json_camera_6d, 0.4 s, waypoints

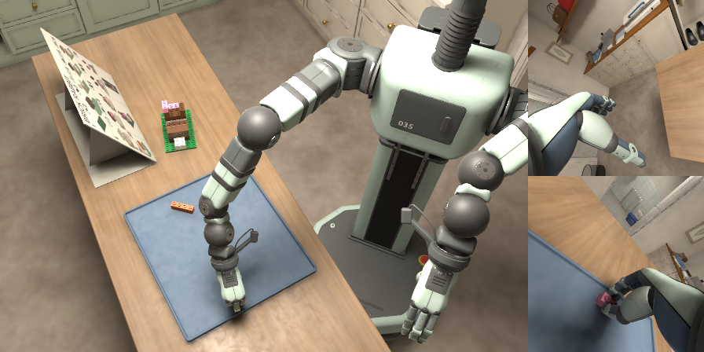R -66 306 1316, 0 57 82, 26 79 -55, 10, tips 12 26 104, 20 48 106, 5 50 105, -8 34 52. L 266 231 927, 0 57 82, 41 -75 52, 81, tips 13 10 103, 18 -89 104, 3 -89 105, -11 -90 102. Base. Camera 1280, 0 -58 -82
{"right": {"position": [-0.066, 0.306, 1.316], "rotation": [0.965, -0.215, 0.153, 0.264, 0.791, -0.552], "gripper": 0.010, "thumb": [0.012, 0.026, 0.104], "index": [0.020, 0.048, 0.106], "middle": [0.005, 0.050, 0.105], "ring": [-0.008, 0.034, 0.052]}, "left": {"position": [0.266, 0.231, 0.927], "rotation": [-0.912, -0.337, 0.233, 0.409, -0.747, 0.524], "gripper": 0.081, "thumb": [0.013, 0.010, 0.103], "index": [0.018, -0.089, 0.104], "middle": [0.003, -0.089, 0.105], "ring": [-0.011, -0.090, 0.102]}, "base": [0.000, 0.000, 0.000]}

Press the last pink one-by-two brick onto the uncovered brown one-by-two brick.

{"right": {"position": [-0.067, 0.301, 1.310], "rotation": [0.966, -0.212, 0.150, 0.260, 0.792, -0.552], "gripper": 0.000, "thumb": [0.015, 0.045, 0.098], "index": [0.018, 0.035, 0.101], "middle": [0.004, 0.041, 0.101], "ring": [-0.008, 0.034, 0.049]}, "left": {"position": [0.265, 0.231, 0.927], "rotation": [-0.912, -0.337, 0.233, 0.409, -0.747, 0.524], "gripper": 0.081, "thumb": [0.013, 0.010, 0.103], "index": [0.018, -0.089, 0.104], "middle": [0.003, -0.089, 0.105], "ring": [-0.011, -0.090, 0.102]}, "base": [0.000, 0.000, -0.001]}
